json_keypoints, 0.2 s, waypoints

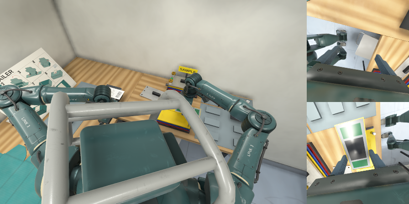R 518 -125 972, 0 0 -100, -99 10 1, 66. L 320 221 998, 0 0 -100, 100 -10 0, 110. Base. Camera -26 -53 1654, 62 13 -77, 23 -97 2
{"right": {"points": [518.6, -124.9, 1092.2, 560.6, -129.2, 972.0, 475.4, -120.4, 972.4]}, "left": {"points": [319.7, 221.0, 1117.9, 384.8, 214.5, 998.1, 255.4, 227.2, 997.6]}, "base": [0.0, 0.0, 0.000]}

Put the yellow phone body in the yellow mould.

{"right": {"points": [509.7, -77.8, 1081.1, 549.4, -81.4, 960.9, 469.0, -73.2, 961.2]}, "left": {"points": [320.3, 220.8, 1117.7, 384.8, 214.8, 997.6, 255.4, 227.1, 997.8]}, "base": [0.0, 0.2, 0.000]}
